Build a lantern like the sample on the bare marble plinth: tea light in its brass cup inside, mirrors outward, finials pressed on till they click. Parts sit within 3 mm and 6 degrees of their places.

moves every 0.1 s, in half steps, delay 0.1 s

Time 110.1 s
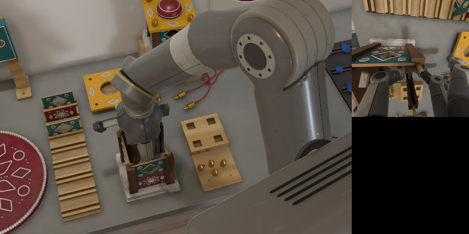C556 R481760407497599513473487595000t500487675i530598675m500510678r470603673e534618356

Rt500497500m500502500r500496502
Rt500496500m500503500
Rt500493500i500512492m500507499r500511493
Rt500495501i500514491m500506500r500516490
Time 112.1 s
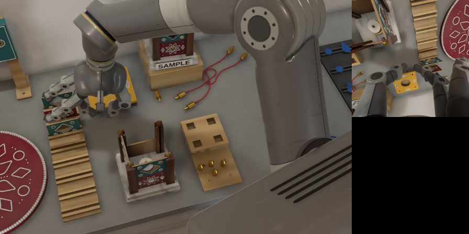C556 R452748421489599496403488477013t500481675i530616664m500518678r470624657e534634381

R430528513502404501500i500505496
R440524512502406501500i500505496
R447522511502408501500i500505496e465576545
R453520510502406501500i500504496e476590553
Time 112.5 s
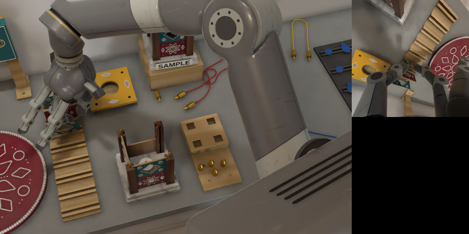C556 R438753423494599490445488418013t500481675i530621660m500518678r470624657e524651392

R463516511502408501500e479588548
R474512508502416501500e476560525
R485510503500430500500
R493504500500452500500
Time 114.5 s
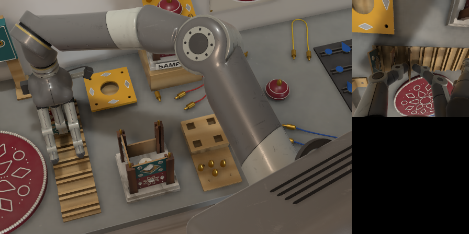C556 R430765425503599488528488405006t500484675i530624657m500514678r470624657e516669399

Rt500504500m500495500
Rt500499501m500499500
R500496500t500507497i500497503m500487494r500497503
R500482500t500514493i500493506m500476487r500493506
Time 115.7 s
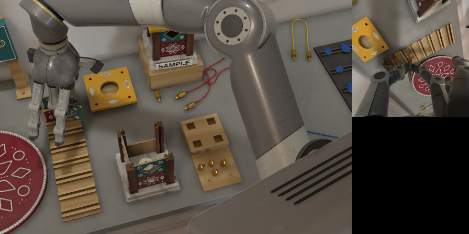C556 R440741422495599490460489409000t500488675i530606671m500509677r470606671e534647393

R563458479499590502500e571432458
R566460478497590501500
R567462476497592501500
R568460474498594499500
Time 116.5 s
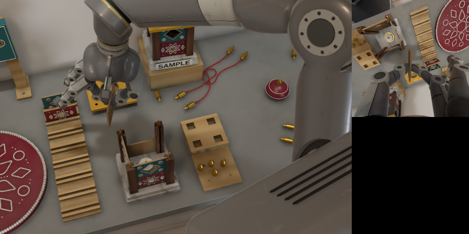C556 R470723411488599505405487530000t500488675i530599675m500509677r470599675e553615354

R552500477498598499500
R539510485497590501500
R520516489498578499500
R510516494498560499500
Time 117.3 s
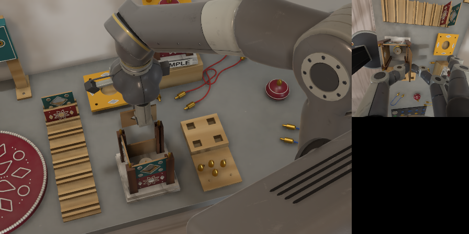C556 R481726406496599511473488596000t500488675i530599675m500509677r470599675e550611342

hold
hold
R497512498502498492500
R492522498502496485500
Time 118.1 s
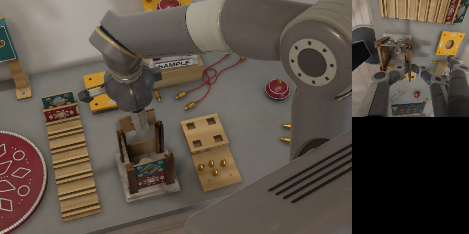C556 R480731406505599513469489595000t500488675i530599675m500509677r470599675e547613350

R498510499
R500512500
R503518502498500508500
R508528502497500512500
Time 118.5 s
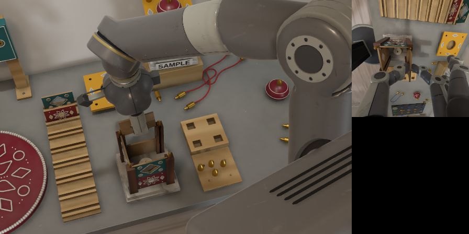C556 R479734406504599513469489595000t500488675i530599675m500509677r470599675e547614351

R511536502497500512500
R506540501498500508500e511510525
R502538501498500503500
R502530501
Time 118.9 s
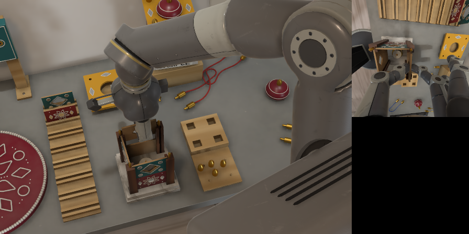C556 R481742406497599510470489595000t500488675i530599675m500509677r470599675e549616356

R501518498
R501508498
R500504500
hold
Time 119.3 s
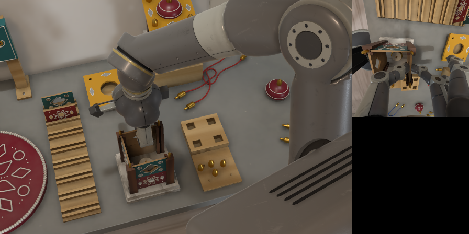C556 R481746406497599510470489595000t500488675i530599675m500509677r470599675e549616358

hold
hold
R500500500t500510496m500485493
R500502500t500501500m500499500
Rt500499500m500501500
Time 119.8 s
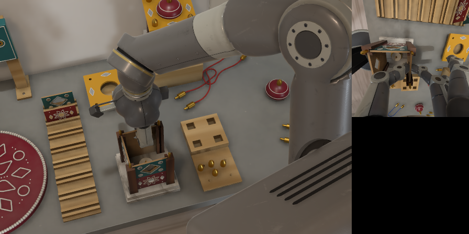C556 R481746406497599510470489595000t500487675i530599675m500510678r470599675e549616358

R500502500t500497500m500502500
Rt500496499m500503499
hold
Rt500497500
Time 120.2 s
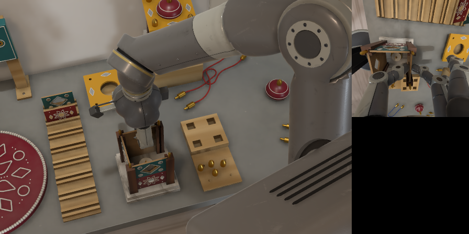C556 R481746406497599510470489595006t500484674i530599675m500513677r470599675e549617358

Ri500512492m500503501r500512492
R500496500t500498501i500515491m500503501r500515491
R500482500t500498501i500516489m500503501r500516490
R500464500500502500500t500498501i500514490r500514490
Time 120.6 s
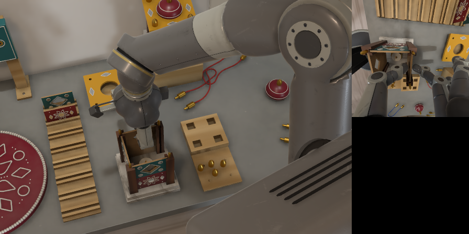C556 R481745406497599510470489595010t500482675i530615666m500516678r470614666e549616357

R497450501500506500500i500509492r500507494
R493446505500514500500i500510491r500505496
R476454514500542500500i500505496r500505496
R458470524500568500500i500503497
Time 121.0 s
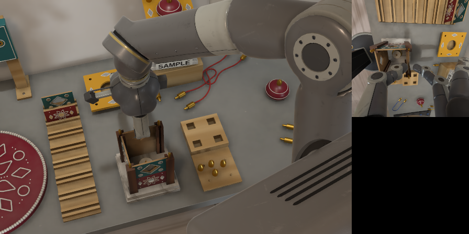C556 R479734408498599511487489598012t500481676i530620661m500517678r470620661e548614351

R445486531500580500500i500505496r500504496
R440496532500584500500m500501500e454530556
R432508534500588500500
R421520540502592501500
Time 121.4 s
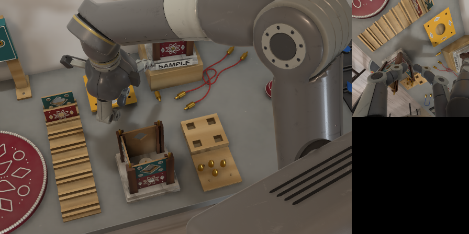C556 R465732415506599509550489586013t500481676i530625657m500517678r470624657e537620363

R411534546502594501500
R404544551503598499500
R406552552503602499500e403590557
R414556550502602501500
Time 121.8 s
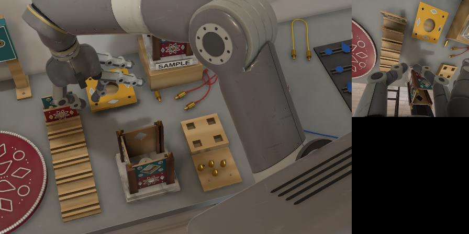C556 R445741426512599503595488527013t500481676i530625657m500518678r470624657e516638376

R428552544502602501500
R440546537502602501500
R451540529503602502500
R466534522503602502500e474552517
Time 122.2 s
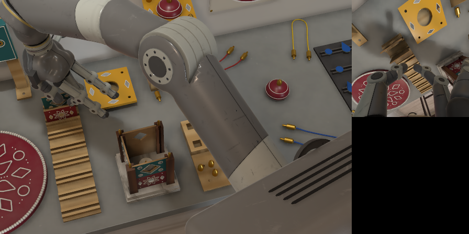C556 R429753434511599493580487442013t500481676i530625657m500518678r470624657e500657382

R479524516502586504500
R493514512501556503500
R498504503499532502500e486498485
R500504500500524500500e469492466
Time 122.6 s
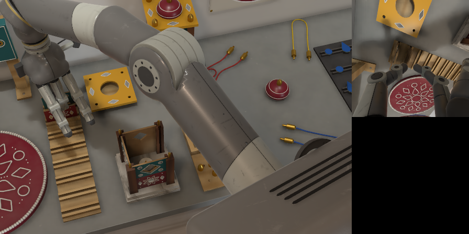C556 R428756436507599489553487416013t500481676i530625657m500518678r470624657e496662382

R497504501502524501500e462492457
R498504503502524501500e462500457
R501502503500524500500e461506459
R502502501500524500500e462508462
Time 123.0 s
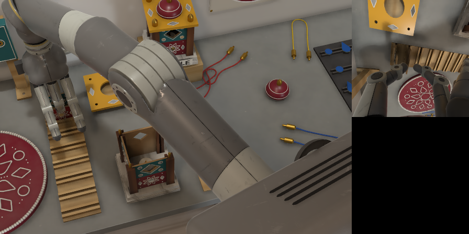C556 R427757436505599488536488407013t500481676i530625657m500518678r470624657e488662373

R501500503502518501500e471508470
R500500500500508500500
R500500500500502500500
hold
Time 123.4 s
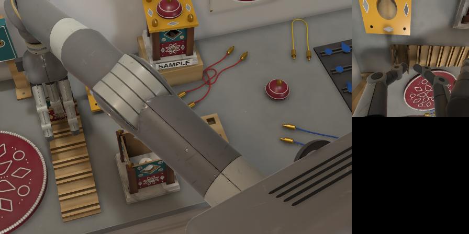C556 R427757436503599488527488405013t500481676i530625657m500518678r470624657e484663369

hold
R500514500
R499528502
R499530502
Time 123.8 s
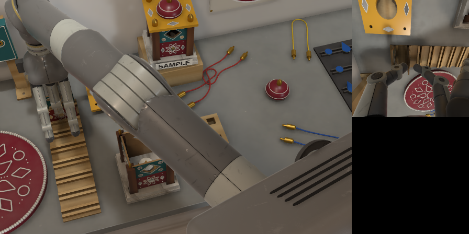C556 R427760436503599488527488405013t500481676i530625657m500518678r470624657e484665370

R500524500
R500518500
R500512500t500503500m500496500
R502506501t500504500
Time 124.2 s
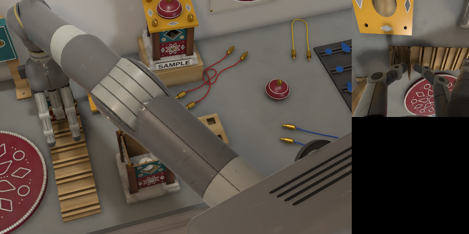C556 R427765436503599488527488405012t500481676i530625657m500517678r470624657e483667370

R500504500t500504500m500496500e494504494
R500502500t500504500m500495500
Rt500504500
Rt500504500m500495500
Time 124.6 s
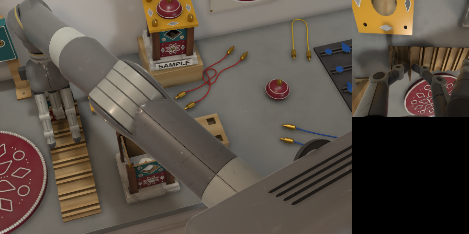C556 R427765436503599488528488405002t500486676i530625657m500512678r470624657e482667369

Rt500499500m500499500
R500498500t500507497i500497503m500488494r500497503
R500482500t500515493i500493506m500476488r500493506e497496494
R502464501500498500500t500521489i500493506m500470482r500493506e495492485
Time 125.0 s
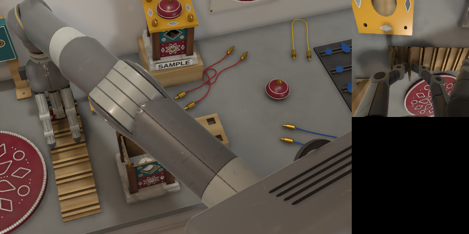C556 R427764436503599488527488405000t500487675i530622659m500509677r470622659e482667369

R506444497500486500500i500492506m500471483r500492506
R516430493500468500500t500520490i500492506m500470483r500492506
R545422487500442500500i500492506r500492506
R576424477498418499500i500492505r500492505
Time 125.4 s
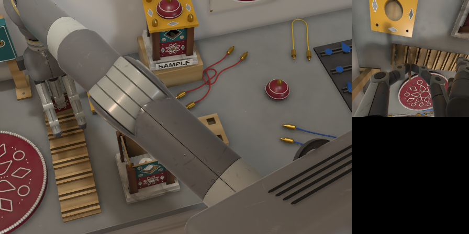C556 R434747434506599491558489419000t500488675i530611668m500509677r470611668e485657365

R597430468499406497500i500492505r500492505
R608440465499404497500i500493504r500492505
R610446457499408497500i500492504r500492505
R610450453499416497500
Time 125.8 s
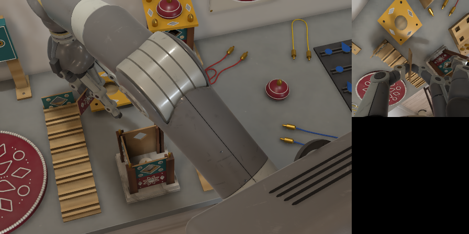C556 R455736427510599497595489470000t500488675i530603673m500509677r470602673e501633354

R606454444499428497500i500494503
R602460434498442496500i500494503
R600468426498456496500
R596476422499466497500
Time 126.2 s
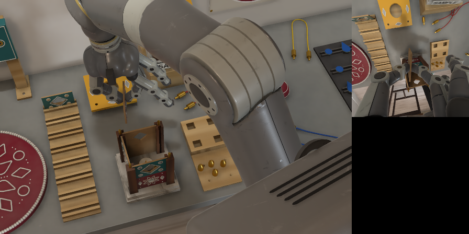C556 R480726412511599503598489518000t500488675i530595676m500509677r470599675e524616340

R586486427499476497500
R572496440498486496500
R547504458498492496500
R526508476
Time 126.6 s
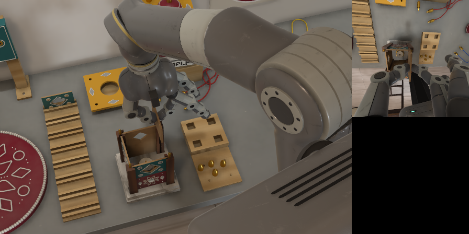C556 R493725401511599504595488529000t500488675i530595676m500509677r470599675e540610330

R511506488
R504502498498500499500
hold
hold
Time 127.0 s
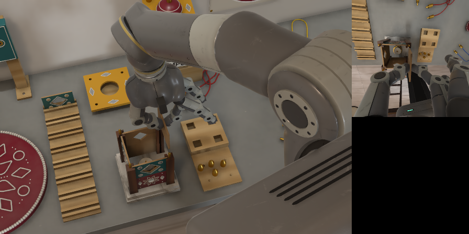C556 R495726399511599504595488529000t500488675i530595676m500509677r470599675e541609330

R499510502492500498500
R499522506486500496500
R498526508488500497500
R500522504
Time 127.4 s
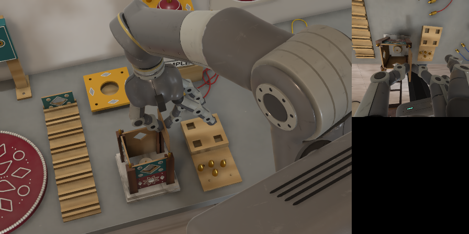C556 R494730400513599496595488530000t500488675i530595676m500509677r470599675e536611334

R502514501497500501500
R501508503
R498508503
R500512500502500501500
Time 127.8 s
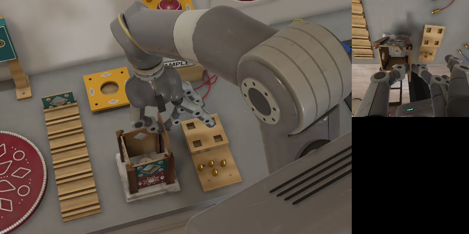C556 R494732401513599495595489530000t500488675i530595676m500509677r470599675e533612335

R501520494508500502500
R502528492513500505500
R502538492511500504500
R503550495508500502500
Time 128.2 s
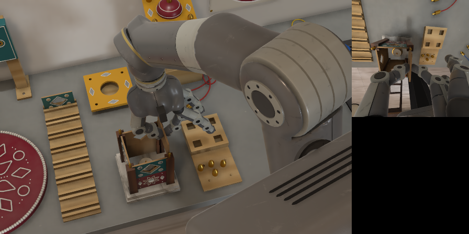C556 R495739399511599502595489529000t500488675i530595676m500509677r470599675e534612334

R501562498
R499564497
R501560498
R500554500502500501500
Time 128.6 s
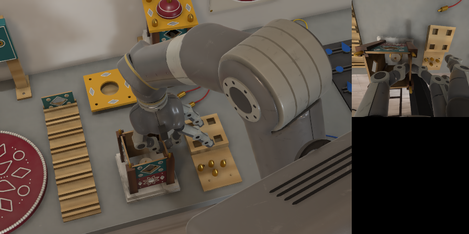C556 R495754399511599503595489529000t500488675i530595676m500509677r470599675e527614339

R500540500
R501526498
R502514501
R502506501
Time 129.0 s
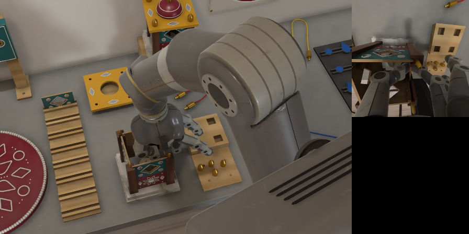C556 R495759399511599504595489529000t500488675i530595676m500509677r470599675e523617342

R500502500
hold
hold
R500502500t500515493m500477489
Rt500505498m500492497
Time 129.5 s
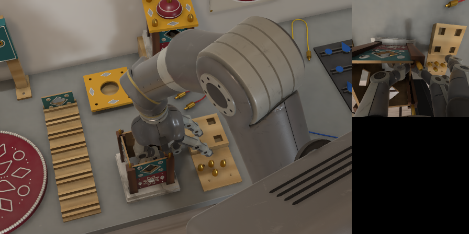C556 R495760399510599504595489529000t500488675i530595676m500509677r470599675e522617342

R500502500t500499500m500501500
Rt500498500m500502500
Rt500497500m500503500
Rt500496500m500503500
Rt500496500
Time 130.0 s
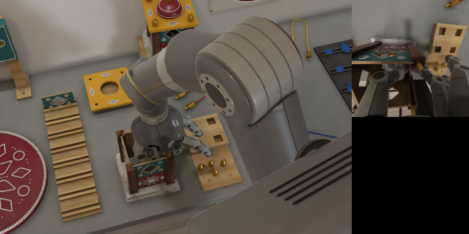C556 R495760399510599504595489529005t500485675i530595676m500513678r470599675e522617342

Ri500510495m500503500r500508495
R500498500t500498500i500517491m500503500r500514491
R500482500i500519489r500519487
R499462502t500498501i500516489r500516489
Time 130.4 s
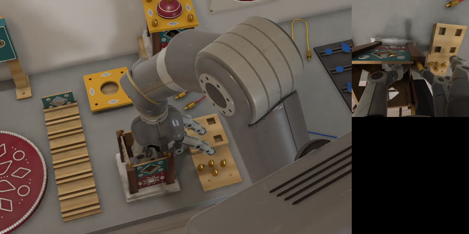C556 R495759399510599504595489529011t500482675i530610669m500516678r470612667e523616341

R492434502500504500500i500511491r500512491
R479412509500508500500i500509492m500501500
R451408520498520499500i500507494r500503497
R426416536498534499500
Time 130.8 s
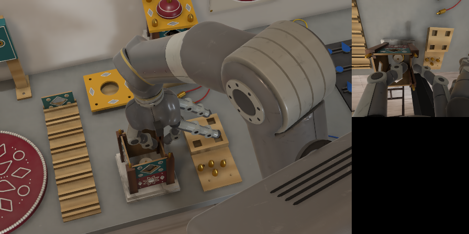C556 R487739402510599503598490518013t500481676i530624658m500517678r470623659e530613336

R407444553499546497500r500502498
R401470568499554497500r500504496
R403500580500558500500
R409522586499556502500
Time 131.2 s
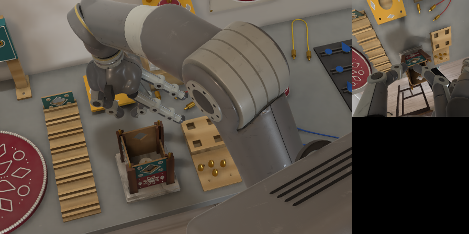C556 R466734417512599497597488477013t500481676i530625657m500517678r470622659e513622345

R412534588499552502500
R414542585502548501500
R413546575502544501500
R413544567501542503500
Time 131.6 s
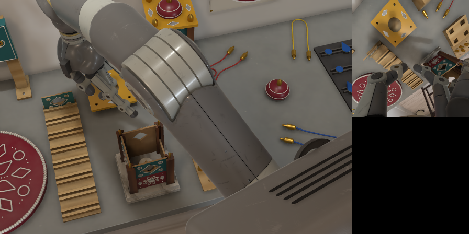C556 R449741433511599493584487448013t500481676i530625657m500517678r470622659e494642360

R419540557502542504500
R425536547503542502500
R431534539502544501500
R437542533501552503500
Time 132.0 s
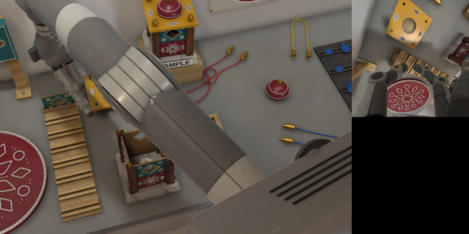C556 R432748443509599491562487423013t500481676i530625657m500517678r470622659e485665372

R447548527501562503500
R464538514501552503500
R484526507501534503500
R496512502501518503500
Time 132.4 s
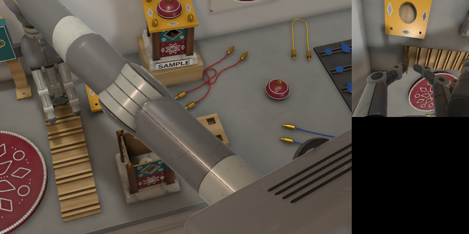C556 R424757447504599488528487405013t500481676i530625657m500517678r470622659e484680379

R499504502
hold
hold
R498510499
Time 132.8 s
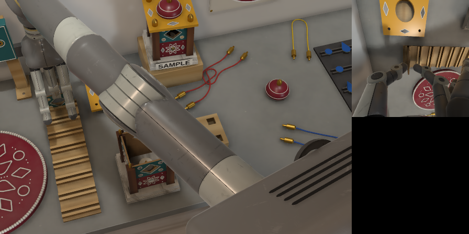C556 R424757447503599488528488405013t500481676i530625657m500517678r470622659e484680379

R496518500
R496518500
R498514499
R501518498
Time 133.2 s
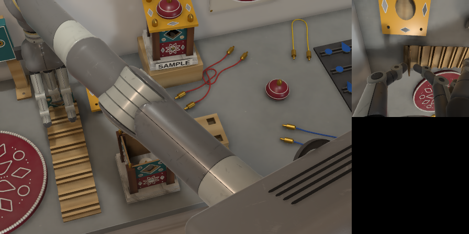C556 R423761447503599488528488405013t500481676i530625657m500517678r470622659e483682379

R500522500
R500518500
R500510500t500505500m500497500r500503497
R500506500m500496500
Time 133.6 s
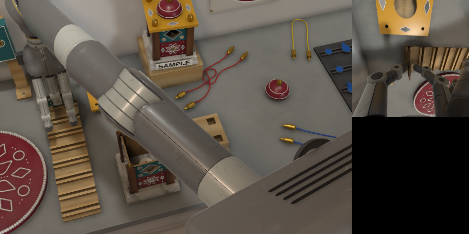C556 R423764447503599488528488405012t500481676i530625657m500517678r470622660e483683379

R500506500t500505500
Rt500505500m500496500r500503497
Rt500505500m500496500
Rt500505500m500496500
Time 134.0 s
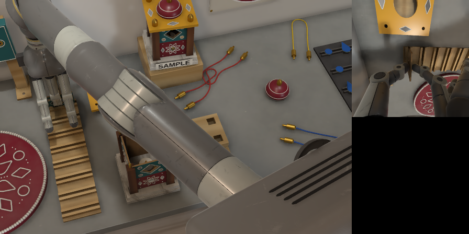C556 R423765447503599488528488405002t500487676i530625657m500513678r470621661e483684379

Rt500501499m500499499
R502498501t500508496i500496503m500487494r500502498
R502484501t500515492i500493506m500476487r500499501
R500466500500498500500t500521489i500493506m500469483r500495504
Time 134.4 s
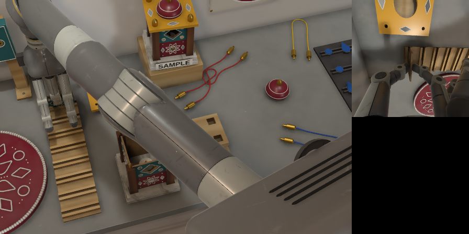C556 R424764447503599488528488405000t500489675i530621660m500511677r470619662e483683379

R502448497500488500500i500492506r500493505
R511438493500478500500i500492506r500492506
R527436481500462500500t500519490i500492506r500492505
R543438469501450498500i500492505r500492505
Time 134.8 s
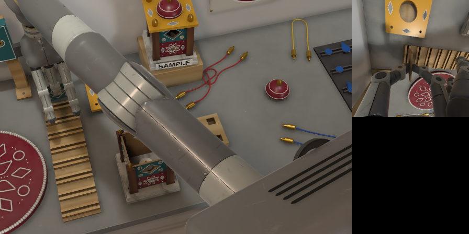C556 R428750444505599490549489413000t500490675i530611668m500510677r470609669e484672375

R554442462501444498500i500492505
R565448455499436497500i500492505r500494504
R575452451499430497500i500492505r500494503
R581450447499424497500
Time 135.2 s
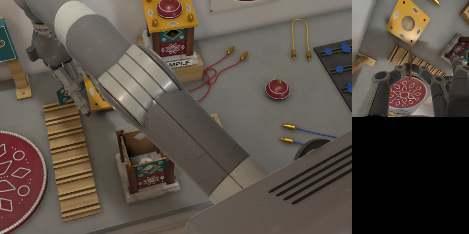C556 R440740436509599494581489442000t500490675i530602673m500510677r470602673e490648362

R587446446499420497500
R591448442498424496500r500497501
R595454439498434496500i500499500r500496502
R597464436499446497500
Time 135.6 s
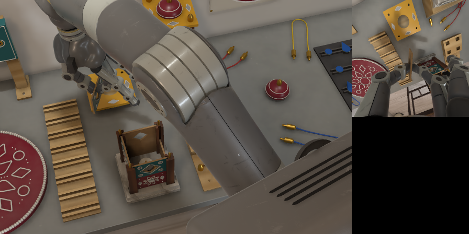C556 R463728421511599501599489500000t500490675i530598675m500510677r470597675e508626349

R601472433499458497500
R600482431499466497500i500497501r500498501
R597490431498474496500
R589498438498482496500
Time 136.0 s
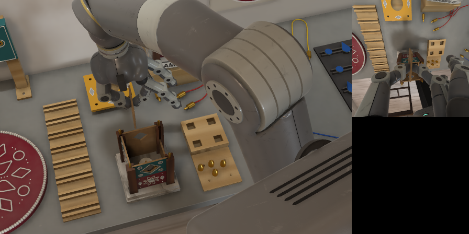C556 R485724406511599504596488524000t500490675i530596676m500510677r470595676e529613335

R574502448498488499500
R552506463498492499500
R531508479
R513508489
